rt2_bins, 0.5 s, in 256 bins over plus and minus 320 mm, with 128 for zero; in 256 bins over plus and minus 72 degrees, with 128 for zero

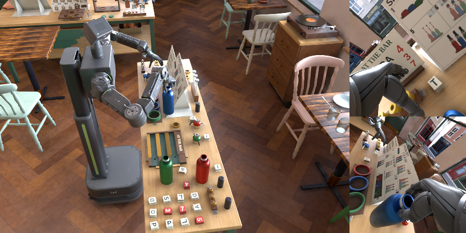R 451 -134 294, 1 -1 -100, 63 77 0, 25, tips 13 20 104, 21 58 106, 5 57 105, -8 35 47, -18 35 43. L 409 447 105, 0 0 -100, -100 1 0, 81, tips 13 10 103, 18 -89 104, 3 -90 105, -11 -90 102, -24 -88 86. Base. Camera 323 -1529 1312, 9 74 -66, 99 -12 -1

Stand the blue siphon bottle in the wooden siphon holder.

0 108 167 115 127 128 154 225 128 128 128 128 128 128 128 128 128 128 128 128 128 128 128 128 128 128 128 128 128 0 128 128 128 128 128 128 128 128 128 128 128 128 128 128 128 128 128 128
